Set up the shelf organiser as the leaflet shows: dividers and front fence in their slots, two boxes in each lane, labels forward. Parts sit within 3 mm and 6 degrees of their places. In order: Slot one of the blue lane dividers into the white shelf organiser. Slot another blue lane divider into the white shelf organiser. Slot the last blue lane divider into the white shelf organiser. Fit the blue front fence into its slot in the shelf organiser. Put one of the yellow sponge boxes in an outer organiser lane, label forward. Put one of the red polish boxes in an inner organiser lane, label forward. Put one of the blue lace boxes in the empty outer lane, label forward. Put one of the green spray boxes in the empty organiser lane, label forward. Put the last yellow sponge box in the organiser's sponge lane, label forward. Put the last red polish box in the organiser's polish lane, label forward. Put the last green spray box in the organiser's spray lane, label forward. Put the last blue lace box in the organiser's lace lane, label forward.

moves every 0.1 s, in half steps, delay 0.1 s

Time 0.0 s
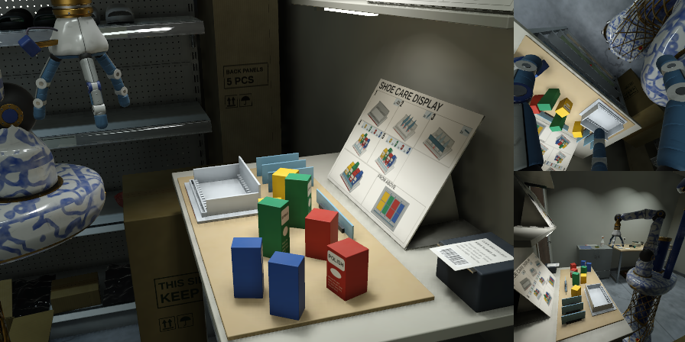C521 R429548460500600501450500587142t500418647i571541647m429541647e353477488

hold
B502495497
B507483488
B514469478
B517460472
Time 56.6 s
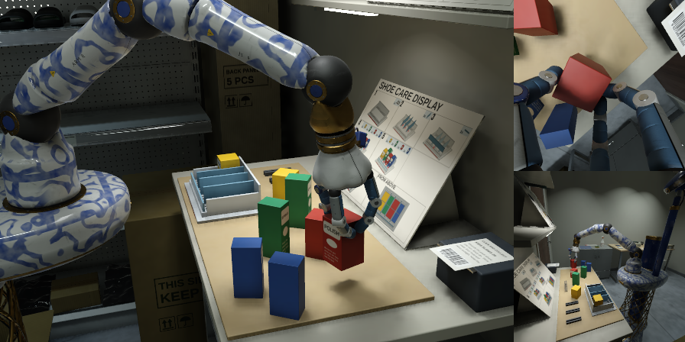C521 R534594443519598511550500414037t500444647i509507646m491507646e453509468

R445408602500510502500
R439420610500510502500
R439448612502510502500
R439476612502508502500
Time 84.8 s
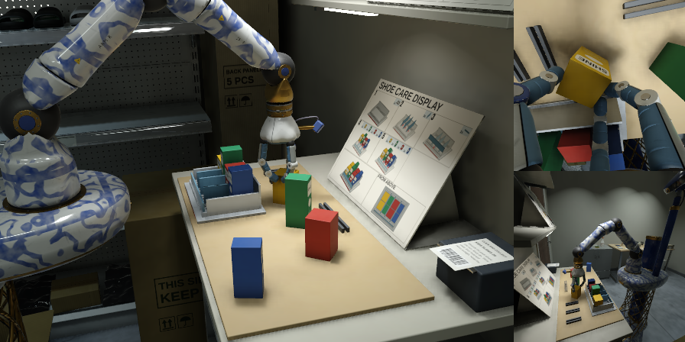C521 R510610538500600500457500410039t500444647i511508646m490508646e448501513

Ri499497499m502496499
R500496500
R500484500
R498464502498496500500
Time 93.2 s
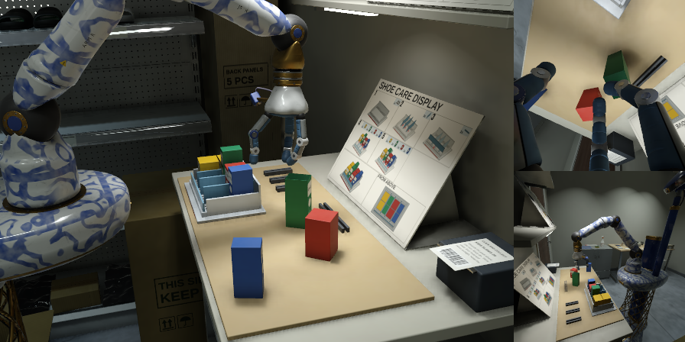C521 R513588505493599487597509521048t500434646i513507647m487508647e445494490

R575514397488566492500
R571536403488562490500
R565556414490556490500
R550554436492542492500
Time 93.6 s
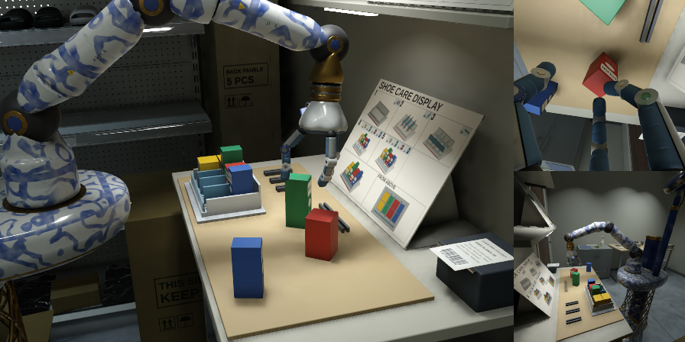C521 R528594483491598483596504473048t500434646i513507647m487508647e455505487

R532540460494526494500
R514522484496512496500
R504508496
hold
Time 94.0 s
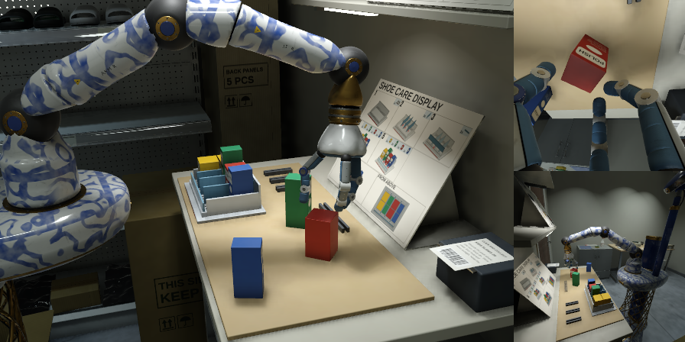C521 R534601476490598481590500456048t500434646i513507647m487508647e462516486

hold
hold
R500510502
R500522502502500500500
R500532500
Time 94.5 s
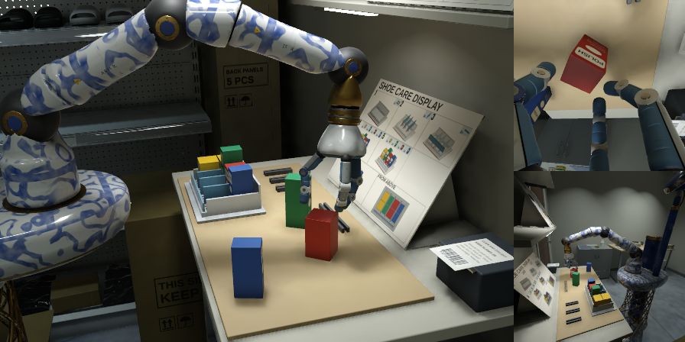C521 R534602476491598481590500456048t500434646i513507647m487508647e462516486

R500534500
R496524502
R494510504
hold
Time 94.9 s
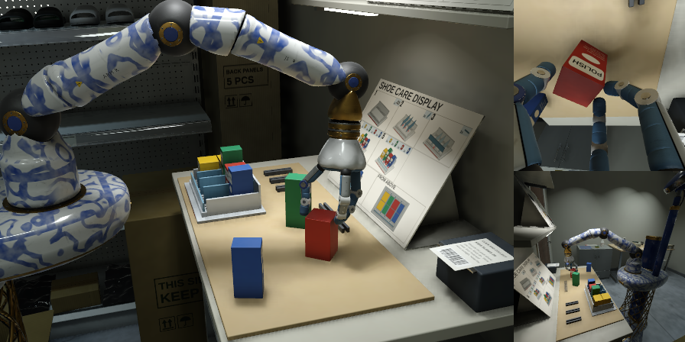C521 R534608476491598482590500456048t500434646i513507647m487508647e463518486

R498500500
hold
hold
R500500500t500510500i499500500m501499500
R500502500t500516500
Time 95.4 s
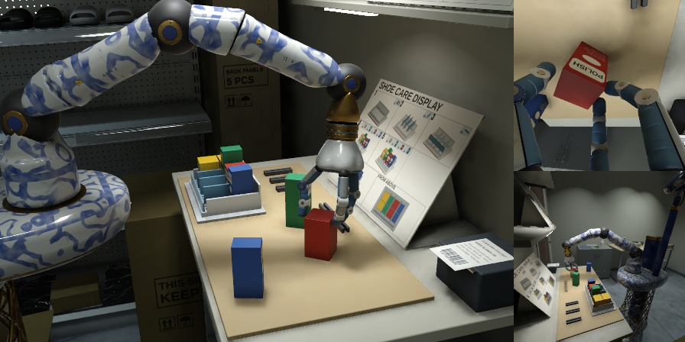C521 R533608476491598482590500456049t500434646i513507647m487508647e463518486

Rt500518500
Rt500503500i499499499m502499499
Rt500503500i494495497m507495496
hold
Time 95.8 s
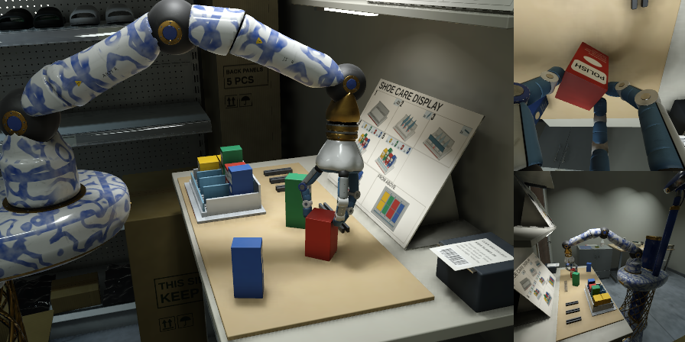C521 R533608476491598482590500456041t500445647i513509647m488509647e463518486

Rt500504500i495496497m505495497
Rt500505500i498498499m502496499
R498496502
R490482512500490500500e488480496
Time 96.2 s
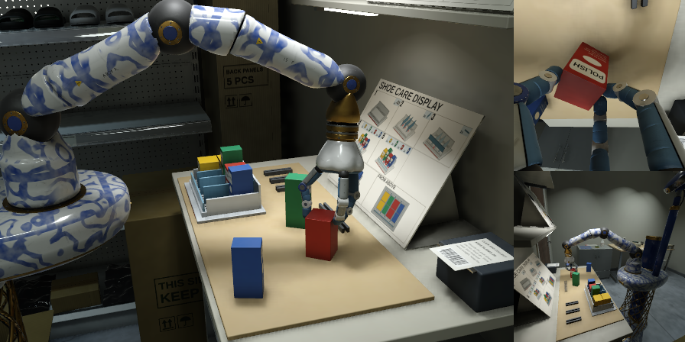C521 R533609476491598482590500456037t500444646i510507646m491507646e463518486

R476464524500478500500
R454436544500460500500
R434414564500442500500
R421402579500428500500i499497499m501496498
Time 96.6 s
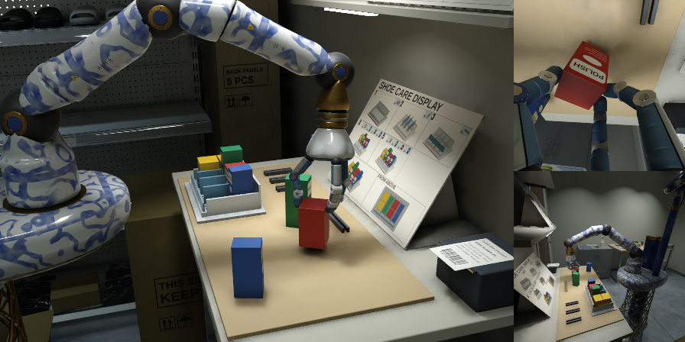C521 R528602482494598481596500471038t500444646i510507646m490507646e457508486

R415402585500420502500
R411406589500418502500
R411414589500418502500
R411440589500418504500
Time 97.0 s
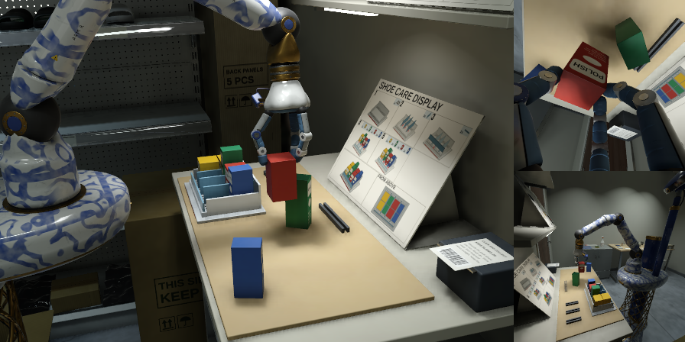C521 R511582499507598481596499527038t500444646i510507646m490507646e436487490

R413466589500418504500
R413486589500418504500
R411494589500418502500
R411498589500418502500
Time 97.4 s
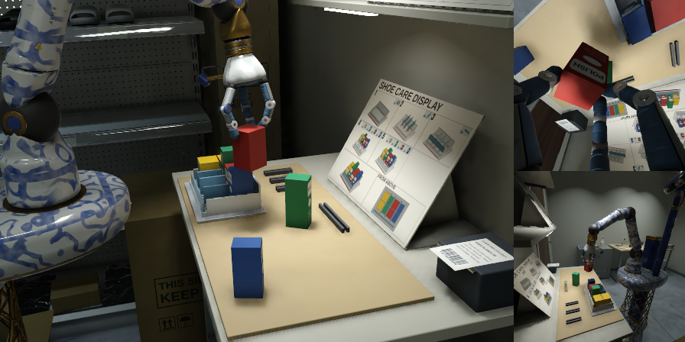C521 R493573518516598487564500577038t500444646i510507646m490507646e416477494

R413500589502418504500i500496499m500496499
R417500587502420504500
R423504581500426502500
R438522564500442502500
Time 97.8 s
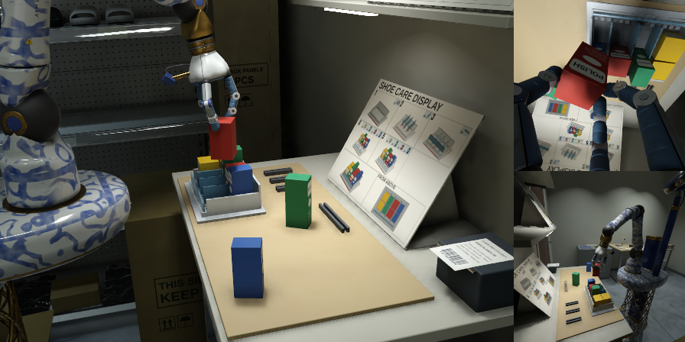C521 R475573536520598498510500599038t500443646i510506646m490507646e402474497

R458544544502460502500
R480564522502478502500
R492572508e560510496
R498560502
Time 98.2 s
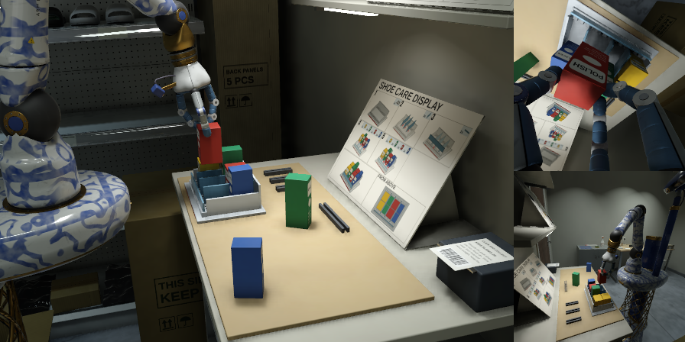C521 R465584546519598504478501598038t500443646i510506646m490506646e407475498

R502538500
R500518500
hold
hold
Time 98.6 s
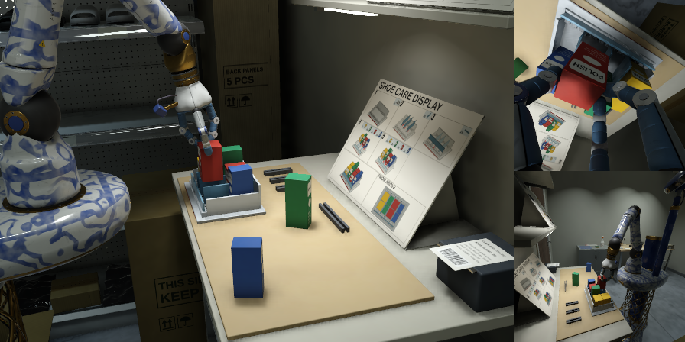C521 R465591546519598504478500598038t500443646i510506646m490506646e412476498

hold
hold
R506500500500498498500
R510500502498498496500
R508504502
